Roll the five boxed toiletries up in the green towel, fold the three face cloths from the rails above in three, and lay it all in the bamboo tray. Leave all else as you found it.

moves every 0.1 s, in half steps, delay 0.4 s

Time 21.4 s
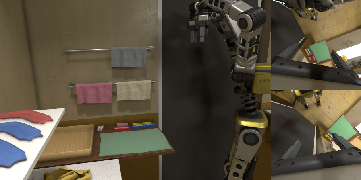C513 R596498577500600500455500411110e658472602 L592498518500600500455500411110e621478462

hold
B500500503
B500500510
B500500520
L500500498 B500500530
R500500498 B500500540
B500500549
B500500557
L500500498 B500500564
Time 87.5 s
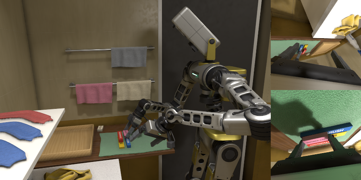C513 R480635527444582489519500402078e567609574 L503607447439570537422454458110e589556378

hold
hold
R500504500501500498514
hold
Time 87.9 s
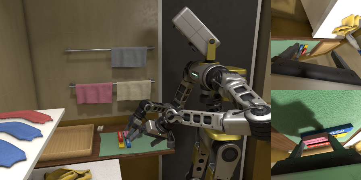C513 R480636527443581489518500402078e568610574 L503607447439570537422454458110e589556378

R500502500500500500500
hold
hold
hold
R502492501
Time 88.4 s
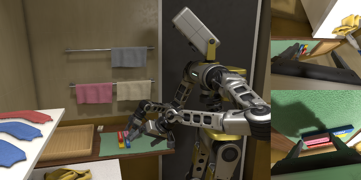C513 R480636527444582490518500402092e568610574 L503607447439570537422454458110e589556378

R505480503
R507470503
R508466500502498500500
R506474501506492499500
R502484501510486498496
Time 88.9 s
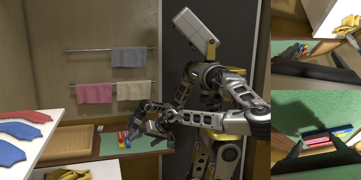C513 R481634527443582489518500402092e568610574 L503607447439570537422454458110e589556378

R499492502513480495500
R495496503517476494495
R491496506517474494500
R492498508517472494497
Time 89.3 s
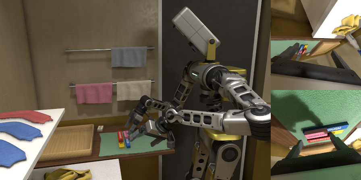C513 R482629528445583490523503403090e566609575 L503607447439570537422454458110e589556378

R490498509519472493500
R488498509519472495497
R486498510519472495500
R484500510517472494497
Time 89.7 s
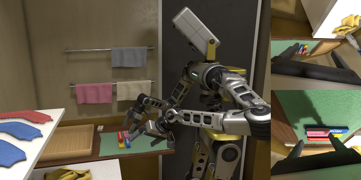C513 R481628529450586490539513409082e561606577 L503607446439570537422454458110e589556378

R484500510517472494500
R484500512519472493500
R485498514519474495500
R486498511519474495495
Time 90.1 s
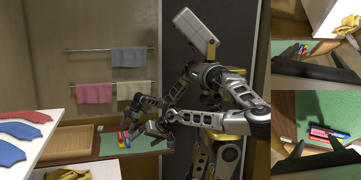C513 R478628530455589493558523422076e555602580 L503607447439570537422454458110e589556378

R486500511517472494500
R487500513519472493497
R491500514521476493500
R493502514522480491497
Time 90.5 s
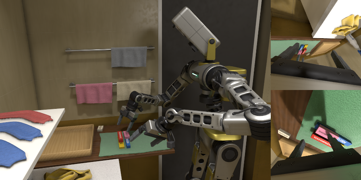C513 R475627533460592497573530439071e549598581 L503607447439570537422454458110e589556378

R493502514526484488500
R492502516528484487497
R494502516528484487500
R494504518528486487497
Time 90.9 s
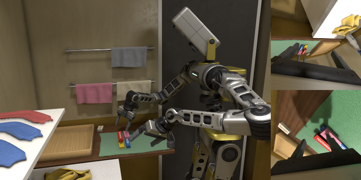C513 R473628536465594503585533459065e544593582 L503607447439570537422454458110e589556378

R494504516528486489500
R494504516528486487500
R494504518528486487500
R492506518526486488495
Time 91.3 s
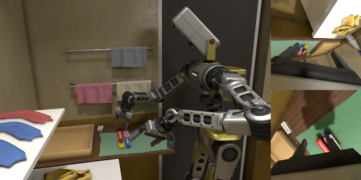C513 R471628539473595519592531476059e538588579 L503607447439570537422454458110e589556378

R492506518526486488500
R494506518528484487497
R494506518528484487500
R494506518528486487500
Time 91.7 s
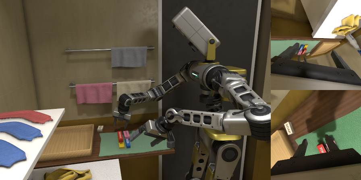C513 R470629543479591535596525492054e534584574 L503607447439570537422454458110e589556378

R494506518524488490500
R495506514520488491497
R496504511517490494500
R497502507511494495500
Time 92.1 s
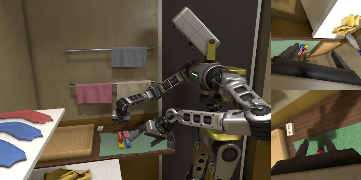C513 R468631548483583553599514508051e530580567 L503607447439570537422454458110e589556378

R499500504505498497500
hold
hold
hold
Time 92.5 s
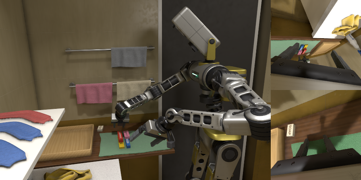C513 R467632550484577562598507517048e529579564 L503607447439570537422454458110e589556378

hold
hold
hold
hold
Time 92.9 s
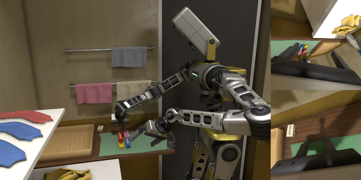C513 R467632550484576563598507517048e529579564 L503607447439570537422454458110e589556378

hold
hold
B503500500
B506500500
B508500500
B508500500
B506500500
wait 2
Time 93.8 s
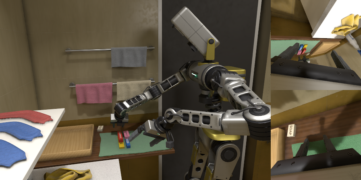C513 R465632550484576563598507517048e527579564 L501607446439570537422454458110e587556378

hold
B501500500
hold
B502500501
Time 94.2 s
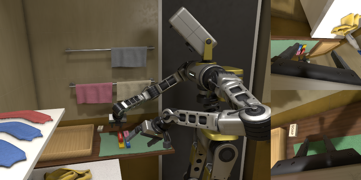C513 R464632550484576563598507517048e526579564 L499607446439570537422454458110e585556378

B502500501
B503500500
B503500499
B503500500
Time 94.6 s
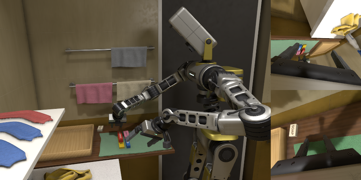C513 R463632550484576562598507517048e525579564 L499607446439570537422454458110e585556378

B503500500
B503500500
B504500500
B504500500
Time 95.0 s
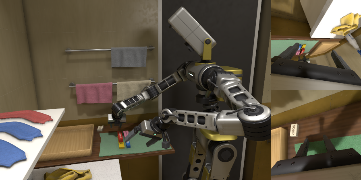C513 R462632550484576562598507517048e524579564 L498607446439570537422454458110e583556378

B505500500
B505500500
B505500500
B505500500
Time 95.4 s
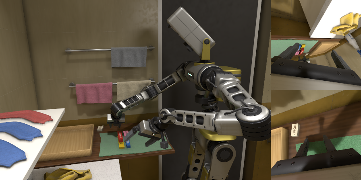C513 R461632550484576562598507517048e523579564 L496607446439570537422454458110e582556378

B505500500
B505500500
B505500500
B505500501
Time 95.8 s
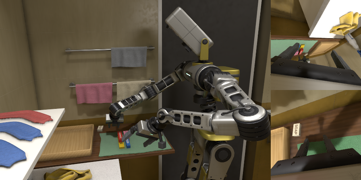C513 R458632550484576562598507517048e520579564 L494607446439570537422454458110e580556378

B506500501
B506500500
B506500500
B505500500
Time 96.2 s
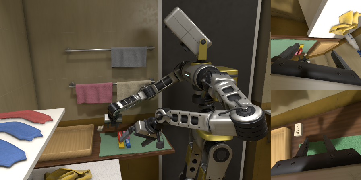C513 R456632550484576562598507517048e519579564 L492607446439570537422454458110e578556378

B505500500
B505500500
B505500500
B505500500
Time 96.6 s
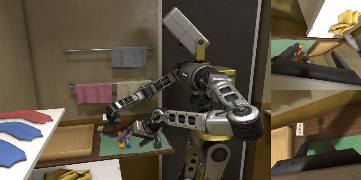C513 R454632550484576562598507517048e515579563 L489607446439570537422454458110e575556378

B505500500
B505500500
B505500500
B505500500
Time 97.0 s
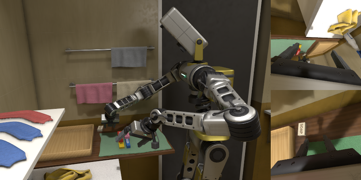C513 R452632550484576562598507517048e514579563 L487607446439570537422454458110e574556378

B504500500
B504500500
B504500500
B504500500
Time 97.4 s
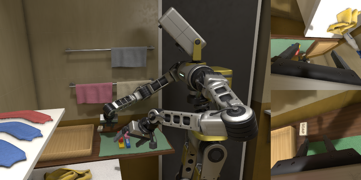C513 R450632550484576562598507517048e512579563 L485607446439570537422454458110e571556378

B503500500
B502500500
B502500500
B502500500
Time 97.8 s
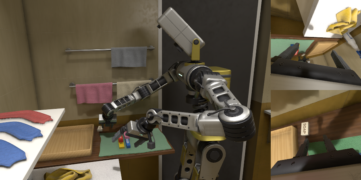C513 R448632550484576562598507517048e510579563 L484607446439570537422454458110e570556378

B502500500
hold
B501500500
hold
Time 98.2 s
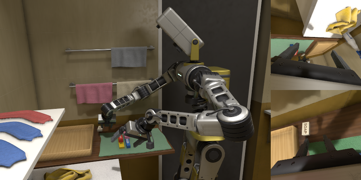C513 R447632550484576562598507517048e509579563 L482607446439570537422454458110e568556378

hold
B502500500
B506500500
B509500500
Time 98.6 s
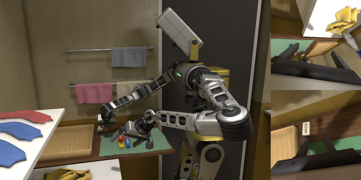C513 R446632550484576562598507517048e508579563 L482607446439570537422454458110e568556378

B511500500
B512500500
B510500501
B507500501
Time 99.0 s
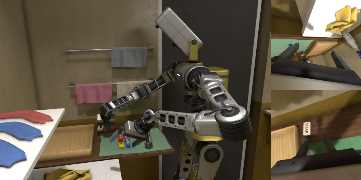C513 R445631550484576562598507517048e507579563 L481607446439570537422454458110e567556378

hold
hold
hold
hold
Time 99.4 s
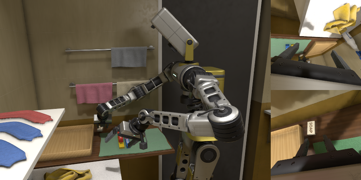C513 R440632550484576562598507517048e502579563 L476607446439570537422454458110e562556378

hold
hold
hold
hold
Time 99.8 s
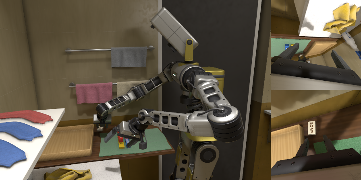C513 R440632550484576562598507517048e502579563 L476607446439570537422454458110e562556378

hold
hold
hold
Re507510494
Re514522489
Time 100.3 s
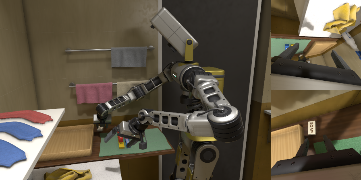C513 R440632549484576562598507517048e502579563 L476607446439570537422454458110e562556378

Re517526486
Re517526484
Re518524481
Re518522479
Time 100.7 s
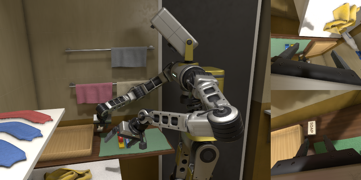C513 R440632550484576562598507517048e502580563 L476607446439570537422454458110e562556378

Re514516482
hold
hold
hold
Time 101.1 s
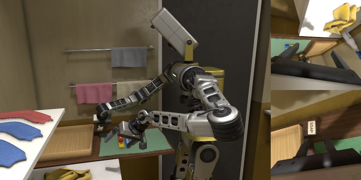C513 R440632549484577562598507517048e506585559 L476607446439570537422454458110e562556378

hold
hold
hold
hold
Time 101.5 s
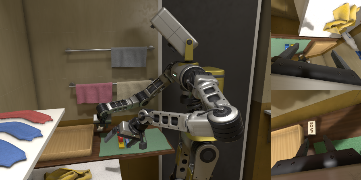C513 R440632549484576562598507517048e508587557 L476607446439570537422454458110e562556378

hold
hold
R492504510
R482510521
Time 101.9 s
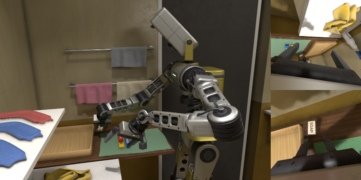C513 R440632549484576562598507517048e507587557 L476607446439570537422454458110e562556378

R474516531
R473518535
R478518536
R486518536
R491518533
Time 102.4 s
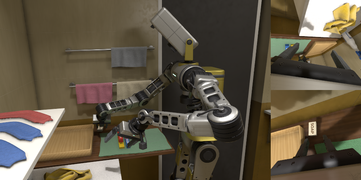C513 R438633552484576563598507517048e507586557 L476607446439570537422454458110e562556378

R494516528
R494514520
R497510515
R498506511
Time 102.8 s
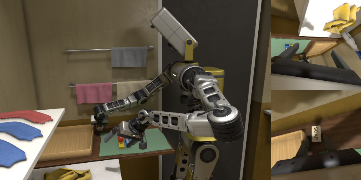C513 R433636559484576562598507517048e505584558 L476607446439570537422454458110e562556378

R499504506
hold
hold
hold
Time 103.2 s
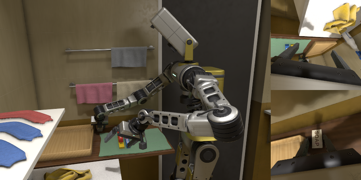C513 R432640564484576562598507517048e506585560 L476607446439570537422454458110e562556378

R500500500500500500495
hold
hold
R500500500500500500495
hold
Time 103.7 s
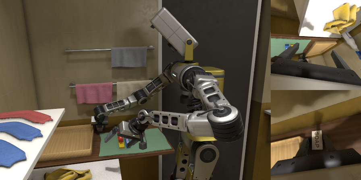C513 R432640565484576562598507517048e506585561 L476607446439570537422454458110e562556378

R500500500500500500495
hold
R500500500500500500495
hold
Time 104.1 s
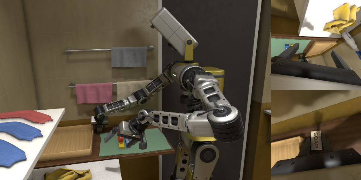C513 R432640565484576562598507517038e506585561 L476607446439570537422454458110e562556378

R500500500500500500495
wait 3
Re491490512
Re486480520
Re484476518
Re485476514
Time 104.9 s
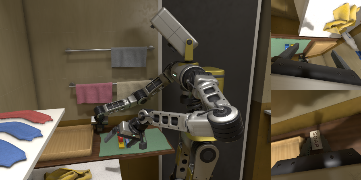C513 R432640565484576562598507517033e506585561 L476607446439570537422454458110e562556378

Re485476514
Re484474512
Re485474508
Re485472506
